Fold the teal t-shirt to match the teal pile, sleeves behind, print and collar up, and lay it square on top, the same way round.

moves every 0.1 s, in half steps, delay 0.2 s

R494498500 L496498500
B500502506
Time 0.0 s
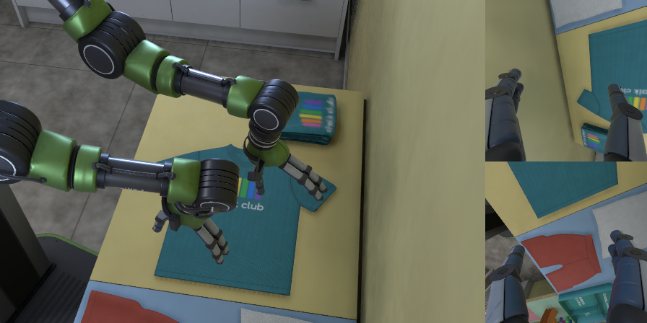C551 R472744398500600500591500458126t500425646i512574647m488574647e404663392 L523738425543588480421548538126t500575645i512426647m488426647e434676466

B499508520
R496496502 B497515537
B496521551
B495524559
B495525560
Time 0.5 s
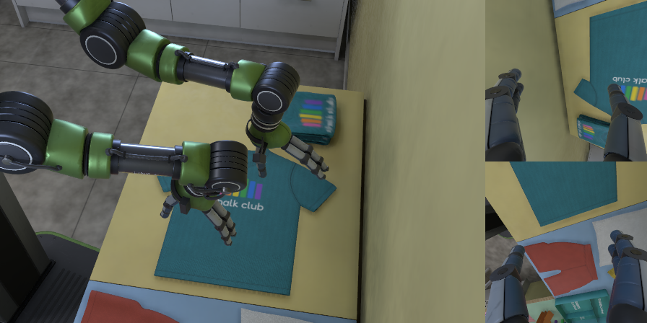C551 R476744411500600501594500465126t500425646i512574647m488574647e409663399 L525738442545588484418548531126t500575645i512426647m488426647e434676475

B496522554
B497516541
B498509524
hold
hold
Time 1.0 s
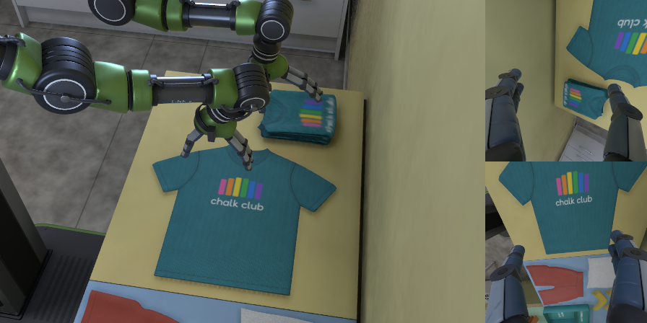C551 R484744454500600499599500484126t500425646i512574647m488574647e420663429 L525738494547588491413548514126t500575645i512426647m488426647e428676509

hold
hold
hold
hold
hold
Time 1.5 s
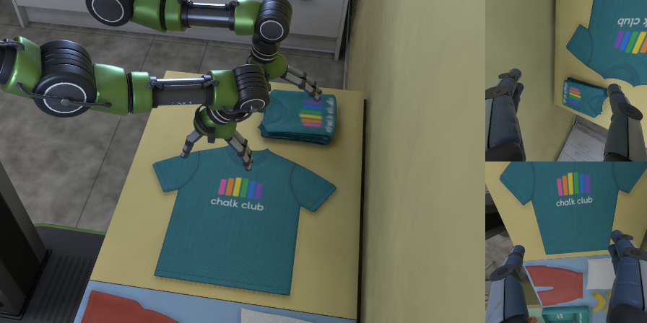C551 R484744452500600500599500484126t500425646i512574647m488574647e421663429 L526738492547588492413548514126t500575645i512426647m488426647e429675509

hold
hold
hold
hold
hold
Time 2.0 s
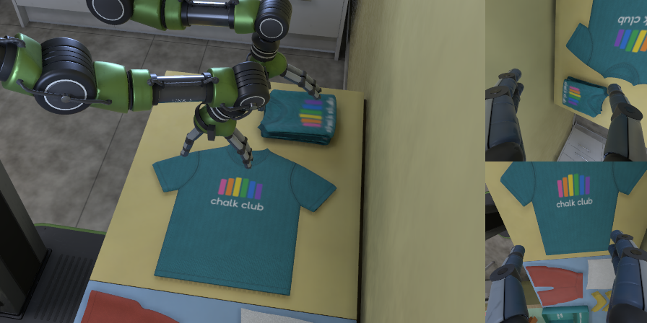C551 R484744453500600500599500484126t500425646i512574647m488574647e421663429 L525738493547588492413548514126t500575645i512426647m488426647e429676509

hold
R520500509503504484500t500507500i500493500m500493500 L496498500500486496500t500492500i500508500m500508500
R543502516507506470500t500512500i500488500m500488500 L494496500502472492500t500488500i500512500m500512500
R554502512513496464500t500511500i500489500m500489500 L494496498502462488500t500489500i500511500m500511500
R548498504519482467500t500510499i500490499m500490499 L492496500503458486500t500489500i500511500m500511500
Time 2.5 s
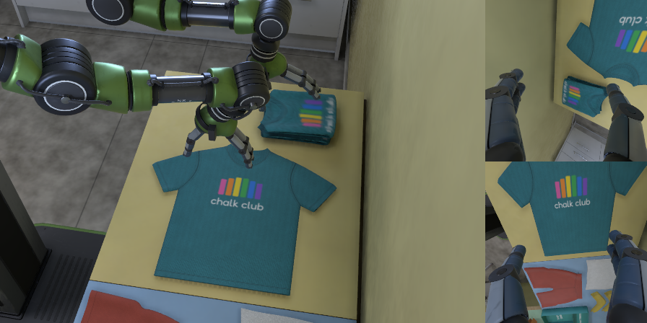C551 R487745454506600501598494482117t500432646i512566647m488566647e420664429 L526738493549587495413549509117t500568646i512434647m488434647e428676509

R540496492521470471500t500511500i500489500m500489500 L494496500503458486500t500489500i500511500m500511500
R533496485521464473500t500511500i500489500m500489500 L494498500500458488500t500489500i500511500m500511500
R529492475519460473500t500512500i500488500m500488500 L496498500500458488500t500489500i500511500m500511500
R525492467517460473500t500511500i500489500m500489500 L496498500498458488500t500489500i500511500m500511500
R522488459517458473500t500511500i500489500m500489500 L494498500498458488500t500489500i500511500m500511500
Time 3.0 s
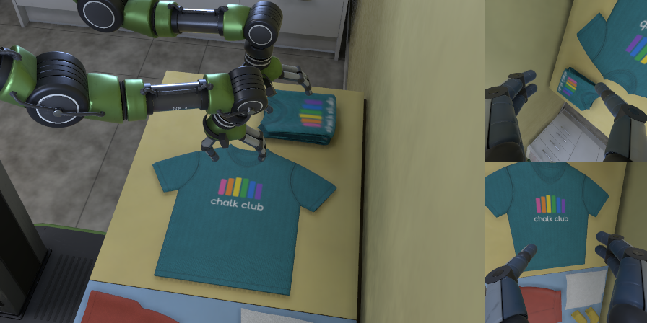C551 R496744454524596516597476496087t500447646i512551647m488551647e417668426 L525738494555583511418556486087t500553646i512449647m488449647e424679507

R518488455515458473500t500511500i500488500m500488500 L494496500498456488500t500489500i500511500m500511500
R516486449513458472500t500502500i500498500m500498500 L496496500496456488500t500499500i500501500m500501500
R512488444511458472500t500511498i500491499m500491499 L496496500496456488500t500492499i500506499m500506499
R510486444511458474500t500502500i500499500m500499500 L496496502496458490500t500497500i500504500m500504500
R508486446509458474500t500511498i500491499m500491499 L496496502494458490500t500495500i500505500m500505500
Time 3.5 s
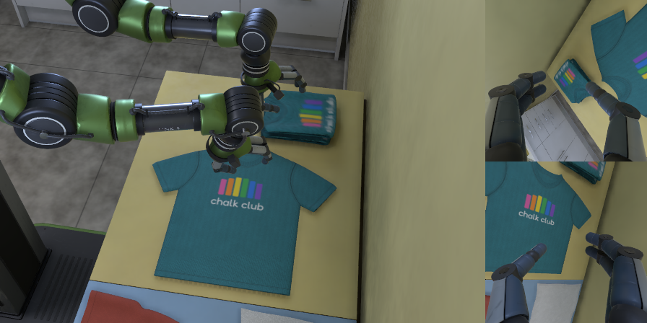C551 R502742446534587536588457521060t500460646i512538647m488538647e413674419 L525738494556578527432562462062t500540646i512461647m488461647e421681506

R506484452507456474500t500500501i500498500m500498500 L496496502494458490500t500493499i500506500m500506500
R504486460505456474500t500508499i500493499m500493499 L496498500492458490500t500483496i500513498m500513498
R503486466505456474500t500497501i500501501m500501501 L498498502492458490500t500501500i500501500m500501500
R503484470503456474500i500502500m500502500 L498496502492458490500t500505501
R501486474501456476500 L498496502492458490500i500494501m500494501
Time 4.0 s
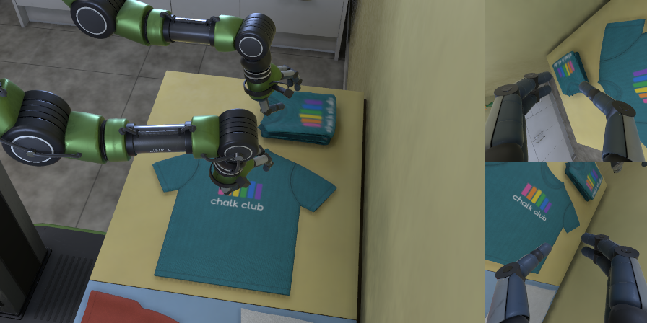C551 R504739436535578552568441543043t500470645i512530646m488530646e410677413 L524737495551576541451564441036t500526644i512472646m488472646e421681505

R501488478499456476500 L498496502490458492500
R499488478499454476500i500501500m500501500 L498496502490458492500
R497490478497454476500 L498496504488458492500t500501500
R495490478495454476500 L498496504488458492500
R495490478495456476500 L496496504488458492500
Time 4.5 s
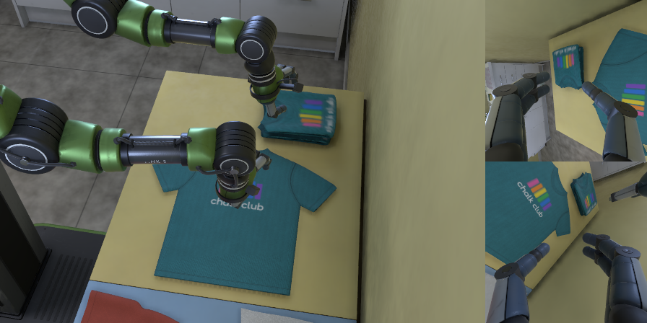C551 R504737431529572564540431560050t500466646i512533646m488533646e408678409 L524737496541576551476563426049t500533645i512467647m488467647e421680504

R493492480493456478500 L496496504486458491500
R493492480491456478500 L498496504486458491500
R493494480489454478500 L498496504484458491500
R493496480489454478500 L498494504484460491500
R493498482487456479500 L498494504484460493500
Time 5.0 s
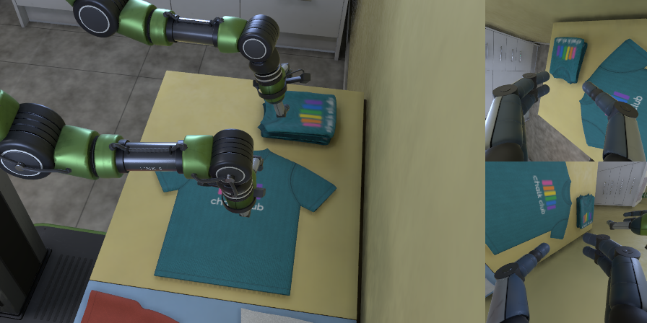C551 R503735427519571568506430571050t500466646i512533646m488533646e407679407 L524737496529579554504556417050t500534645i512467647m488467647e423680504

R493498482487456479500 L498494504484460493500
R495498482485456479500 L498496504482460493500
R495500482483456481500 L498496506482460493500
R495500482481456481500 L498496506482460493500
R495502482481456481500 L498494506482460493500
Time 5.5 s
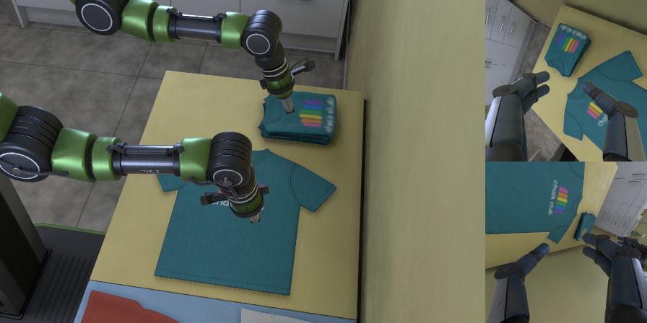C551 R502735423508575566472438574050t500466646i512533646m488533646e406680406 L524736497518584552531545416050t500534645i512467647m488467647e424679504

R497502482479458481500 L498496506480460493500
R497502482479458481500 L498494506478462493500
R499500482477458483500 L498496506478462493500
R501500482475458483500 L496496506478462495500
R503500482475458485500 L496496506478462495500
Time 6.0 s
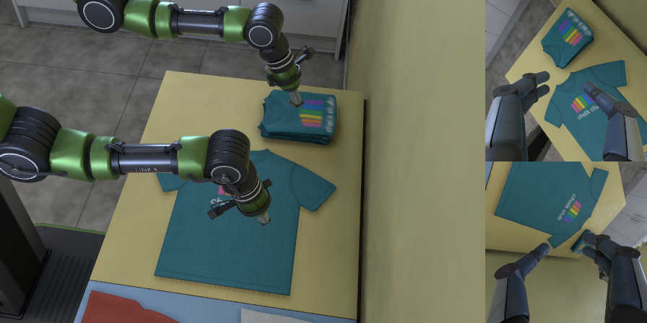C551 R502736419499583555443455568050t500466646i512533646m488533646e405681406 L524736498508590543556532424050t500534645i512467647m488467647e424679506

R503500482473460485500 L498496506476462495500
R505500480473460485500 L498496506476462495500
R507498480471460485500 L498496506476464495500
R509496480470462487500 L496496506476464495500
R511494480468462487500 L496496506474464495500
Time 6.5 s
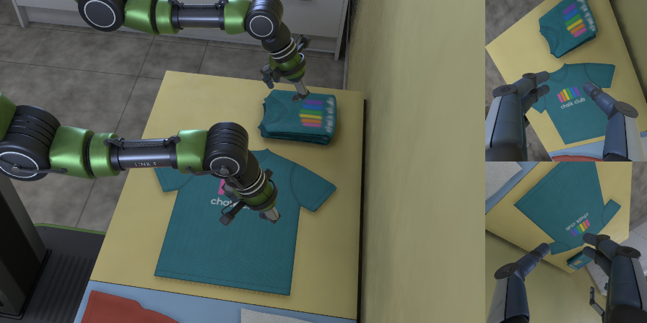C551 R503737414495594535418476552050t500466646i512533646m488533646e405681408 L524735499501596527578516440050t500534645i512467647m488467647e423680509

R513492480466462487500 L496494506474464495500
R513490480466464487500 L496496506474464495500
R515488481466464487500 L496496508472466495500
R515488481466466489500 L496496508474468497500
R511490486476476493500 L496496504480478497500
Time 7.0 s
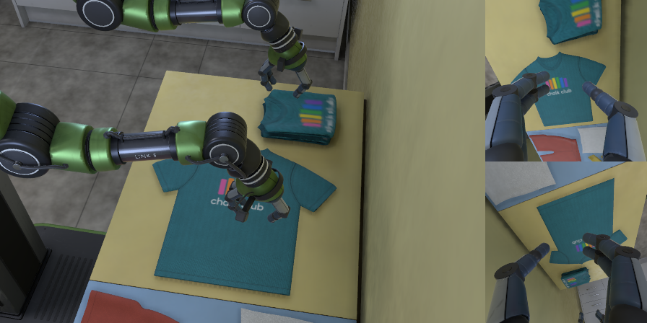C551 R506736410497599513406492534050t500466646i512533646m488533646e404682409 L523735500499599511591505458050t500534645i512467647m488467647e422682512

hold
hold
L498498500500498500500
hold
hold
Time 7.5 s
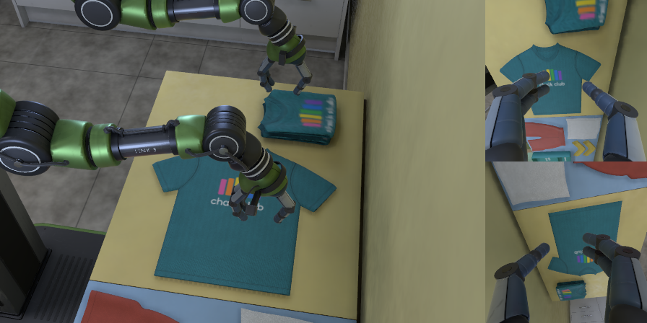C551 R508734407500600500402500522050t500466646i512533646m488533646e404682410 L523735500500600500595500469050t500534645i512467647m488467647e420683514

R496498500
hold
L496498500
L494496498
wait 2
L496498500
hold
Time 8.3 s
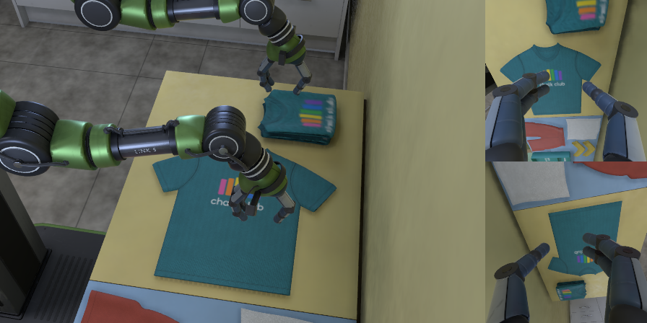C551 R508734407500600500402500522050t500466646i512533646m488533646e404682410 L523734500500600500595500470050t500534645i512467647m488467647e419683514

hold
R498500500 L498500500
R498506500e504506500 L498506500e504506500
R498518500e504516500 L498518500e504516500
R496530500e504530500 L496530500e504530500
R498542500e504540500 L498540500e504540500
R498552500e504548500 L498552500e504548500
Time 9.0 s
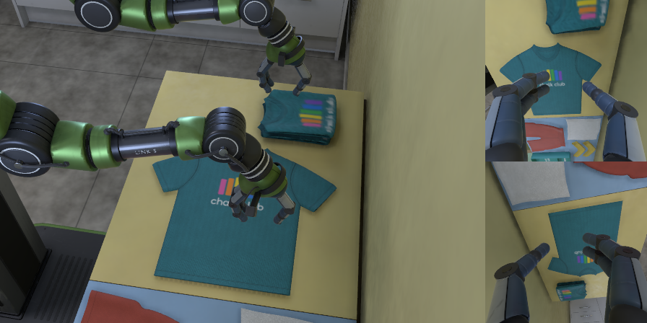C551 R508736407500600500402500522050t500466646i512533646m488533646e404685410 L523736500500600500595500470050t500534645i512467647m488467647e419686514

R498562500e504552500 L498562500e504552500
R498564500e504552500 L498564500e504554500
R496564498e504552500 L496562500e504554500
R496558498e504552500 L496558500e504552500
R496552498e504552500 L496552500e504552500
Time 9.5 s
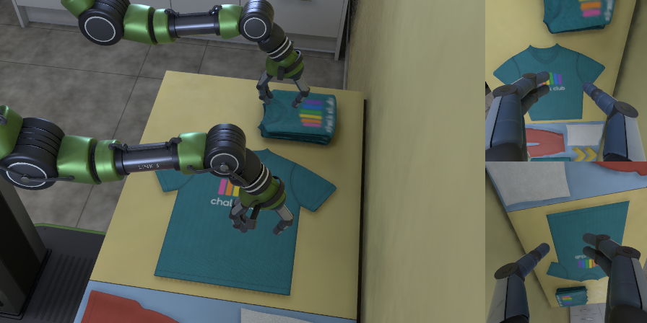C551 R508749407500600500402500522050t500466646i512533646m488533646e404696410 L523748500500600500595500470050t500534645i512467647m488467647e419697514

R498550500e504552500 L498552500e504552500
R498552500e504552500 L498552500e504552500
R498556500e504552500 L498554500e504552500
R498554500e504552500 L498552500e504552500
R498554500e504552500 L498554498e504552500
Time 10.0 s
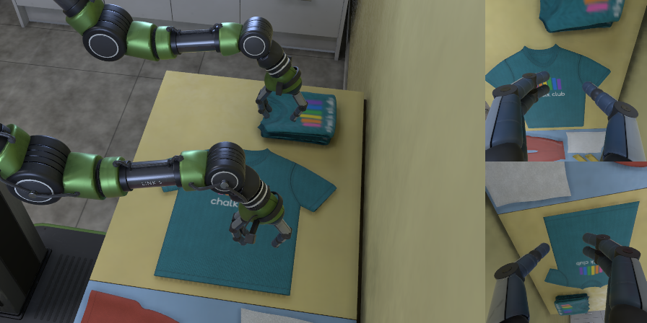C551 R508759407500600500402500522050t500466646i512533646m488533646e404705410 L523759500500600500595500470050t500534645i512467647m488467647e419706514

R498554500e504552500 L498554498e504552500
R498552500e504552500 L498552500e504552500
R498552500e504552500 L498552500e504552500
R498550500e504552500 L498552500e504552500
R496554500e504552500 L498554500e504552500
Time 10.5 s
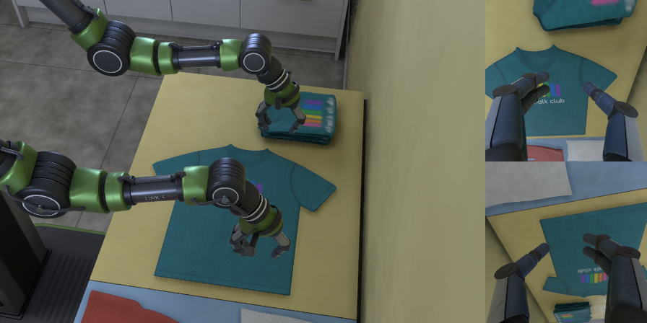C551 R508772407500600500402500522050t500466646i512533646m488533646e404719410 L523772500500600500595500470050t500534645i512467647m488467647e419720514

R496554500e504552500 L498554500e504552500
R496554500e504552500 L498552500e504552500
R498554500e504552500 L498554500e504552500
R498552500e504552500 L498552500e504552500
R498554500e504552500 L498554500e504552500
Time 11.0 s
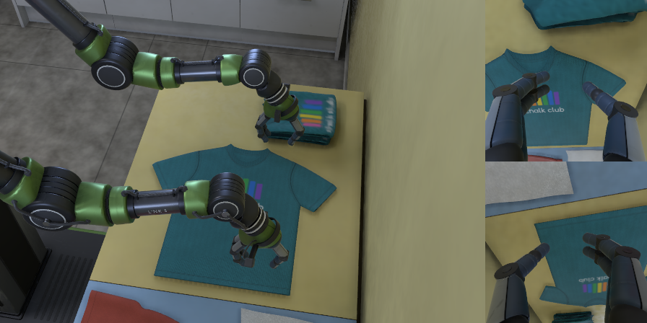C551 R508783407500600500402500522050t500466646i512533646m488533646e404730410 L523783500500600500595500470050t500534645i512467647m488467647e419732514

R498550500e504552500 L498548500e504552500
R498542500e504552500 L496542500e504552500
R498530500e504542500 L496530500e504542500
R498518500e504526500 L496518500e504526500
L498508500
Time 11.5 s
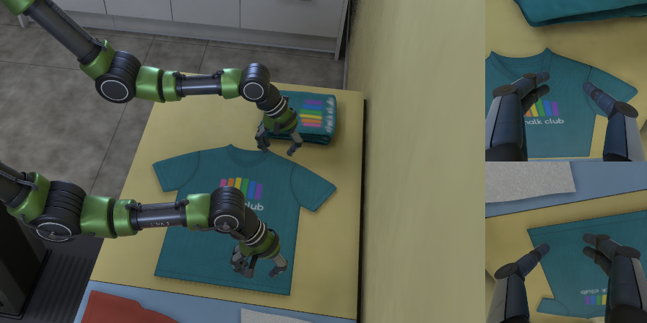C551 R508793407500600500402500522050t500466646i512533646m488533646e404740410 L523793500500600500595500470050t500534645i512467647m488467647e419741514

hold
hold
hold
R498504500498502500500 L498504498500504500500
R500510500 L500508498500506500500
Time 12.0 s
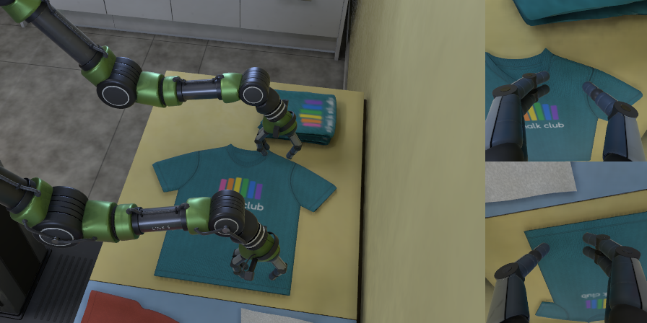C551 R508796407500600500402500522050t500466646i512533646m488533646e404743410 L523796500500600500595500470050t500534645i512467647m488467647e419745514

R500514500498504500500 L500512500500508500500
R500516500500504498500 L500514500500510498500
R500514500500506498500 L500516500500510498500
R500514500 L500514500500510500500
R500514500500506500500 L500514500500510500500
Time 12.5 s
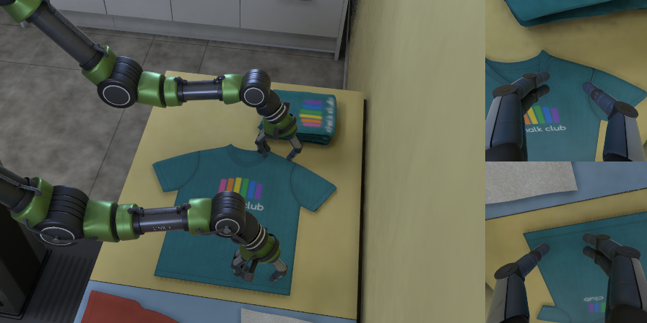C551 R508798407500600500403500524050t500466646i512533646m488533646e404743411 L523798500500600500594500465050t500534645i512467647m488467647e420744514

R500514500 L500512500500510500500
R500510500500504500500 L500510500
hold
L498500500
hold
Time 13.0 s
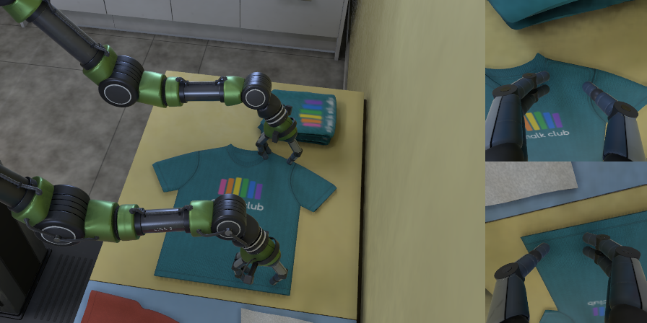C551 R509801407500600500404500527050t500466646i512533646m488533646e405743411 L523801500500600500591500459050t500534645i512467647m488467647e420744515

hold
hold
hold
R496498500
hold
hold
R496498500
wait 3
R498500498 L498502500
R498504498 L498504500
R498506500 L498506500
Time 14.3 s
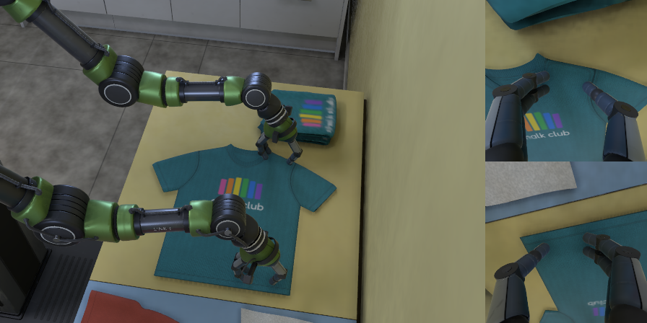C551 R508801407500600500404500528050t500466646i512533646m488533646e404743411 L523801500500600500591500459050t500534645i512467647m488467647e421744515

R498508500 L498506500
R498506500 L498506500
R498506500 L498506500
R498504500 L498506500
R498504500
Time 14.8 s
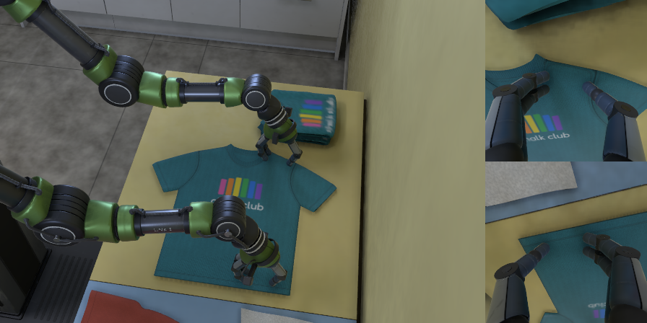C551 R508802407500600500404500527050t500466646i512533646m488533646e404743411 L523802500500600500591500459050t500534645i512467647m488467647e421744515

L498502498
R498502500
R498502500 L498500500
L498500500
R498502500 L498502500
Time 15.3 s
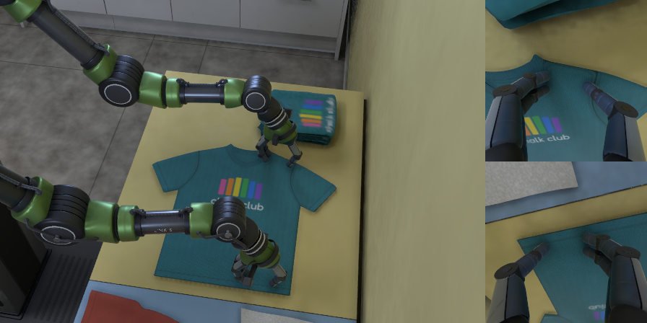C551 R508803407500600500404500527050t500466646i512533646m488533646e405743411 L523804500500600500591500459050t500534645i512467647m488467647e421744515

hold
L498502500
R498500498
R498502498
L498502500
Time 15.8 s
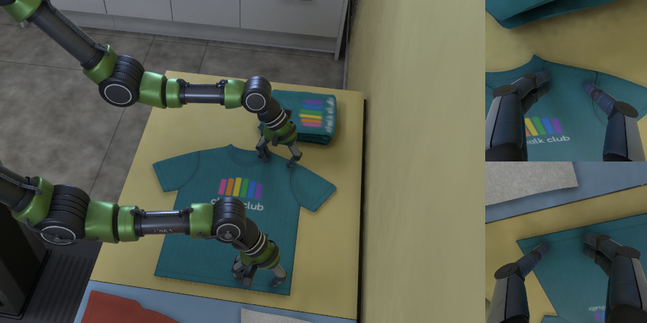C551 R508804407500600500404500527050t500466646i512533646m488533646e405743411 L523804500500600500591500459050t500534645i512467647m488467647e421744515

R498502500
hold
R498498500 L498498500
hold
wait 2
Ri500500501m500500501
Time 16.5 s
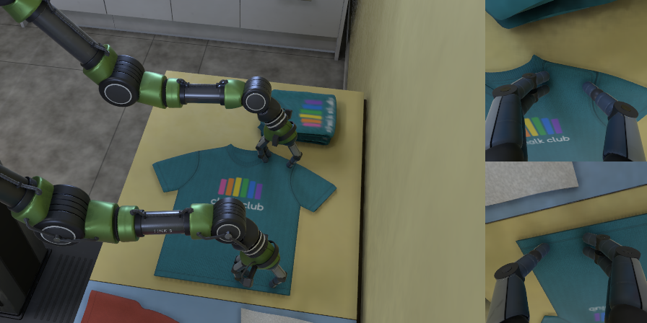C551 R508804407500600500404500528050t500466646i512533647m488533647e405743411 L523804500500600500591500459050t500534645i512467647m488467647e421744515

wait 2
R498502500 L498502500
R498504500
L498504500
hold
R498506500
Ri500500499m500500499
hold
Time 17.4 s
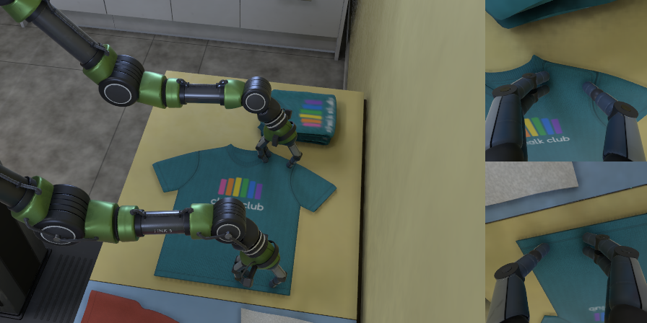C551 R508804407500600500404500527050t500466646i512533647m488533647e405742411 L523804500500600500591500459050t500534645i512467647m488467647e421744515

Rm500501500 Lm500499500
Ri500501500
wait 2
Rt500505500i500496501m500496501 Lt500495500i500505500m500504500
Rm500495500 L498506500m500505500
Rt500505500i500495500 Lt500495500i500505500
Rt500504500i500495500m500495500 Lt500496500i500505500m500505500
Rt500506498i500496499m500496499 Lt500495499i500504499
Rt500516495i500488497m500488497 L496504500t500485495i500512497m500512497
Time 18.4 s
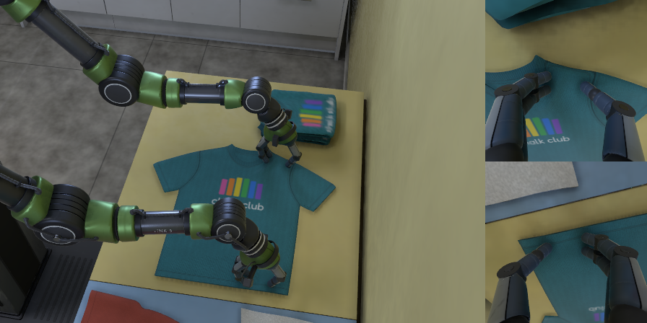C551 R508804407500600500404500527043t500470646i512531647m488530647e405742411 L523804500500600500591500459043t500530645i512470647m488470646e421743515

Rt500524491i500481495m500481495 Lt500476491i500519495m500519495
Rt500519493m500484496 Lt500481493i500516496m500516496
Rt500508499i500491499m500492499 Lt500492499i500508499m500508499
Rt500498503i500499501m500498501 Lt500501503i500501501m500501501
Rt500495504i500502502m500502502 Lt500505504i500498502m500498502
